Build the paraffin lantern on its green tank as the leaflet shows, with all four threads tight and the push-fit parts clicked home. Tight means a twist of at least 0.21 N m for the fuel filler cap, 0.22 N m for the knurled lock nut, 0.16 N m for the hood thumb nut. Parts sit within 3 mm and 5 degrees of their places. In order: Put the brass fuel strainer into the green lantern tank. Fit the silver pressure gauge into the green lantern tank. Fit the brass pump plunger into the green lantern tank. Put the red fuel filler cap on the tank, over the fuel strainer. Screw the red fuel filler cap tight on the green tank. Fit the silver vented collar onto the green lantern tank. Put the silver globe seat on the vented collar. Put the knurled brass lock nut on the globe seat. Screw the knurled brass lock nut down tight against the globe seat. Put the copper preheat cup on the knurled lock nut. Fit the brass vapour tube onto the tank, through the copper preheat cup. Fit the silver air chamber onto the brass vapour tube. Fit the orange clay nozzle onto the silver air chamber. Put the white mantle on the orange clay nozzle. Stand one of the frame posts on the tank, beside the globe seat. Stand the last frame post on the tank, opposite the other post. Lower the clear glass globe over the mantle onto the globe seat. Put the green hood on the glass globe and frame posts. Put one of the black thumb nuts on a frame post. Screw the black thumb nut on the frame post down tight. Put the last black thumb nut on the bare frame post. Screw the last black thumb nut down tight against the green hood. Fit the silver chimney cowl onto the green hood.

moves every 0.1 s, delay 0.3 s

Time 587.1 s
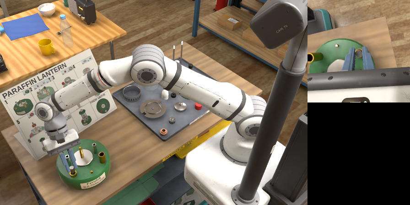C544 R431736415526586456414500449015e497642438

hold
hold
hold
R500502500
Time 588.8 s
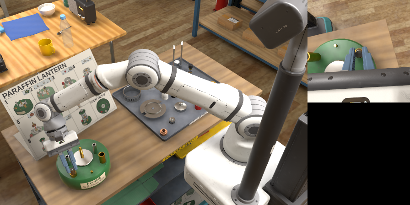C544 R431739415528583452414500449015e496645439

hold
R500501500
R500502500
R500503500
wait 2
R500503499
hold
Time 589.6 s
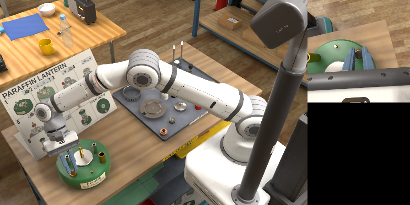C544 R431739415528583452414500449015e495645440

R501503499
hold
R501503498
R500503497
R499503498
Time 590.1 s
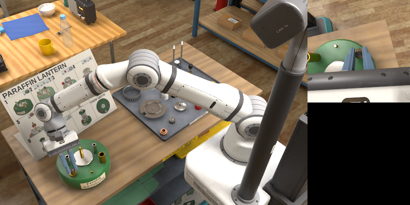C544 R431739415528583452414500449015e495645440

R500504499
R500503499
hold
hold
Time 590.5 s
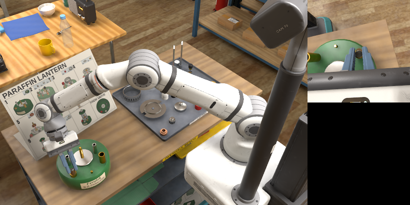C544 R431739415529583452414501449015e495646440

R500503499
hold
hold
hold
R500503500
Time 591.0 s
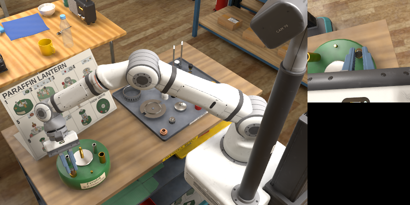C544 R431739415528583452414500449015e495646440

hold
hold
R501503499
hold
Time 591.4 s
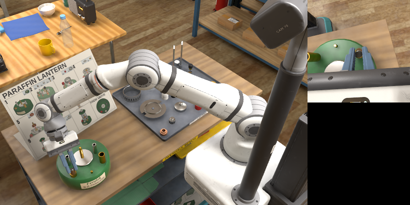C544 R431739416528583452414500449015e495646440

R501504499
hold
R501503499
hold
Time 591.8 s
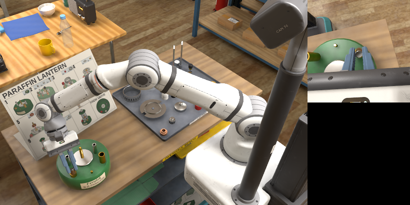C544 R431740416528583452414500449015e495646440

R502503497
R501503498
R501503498499501499500
hold
R501503499
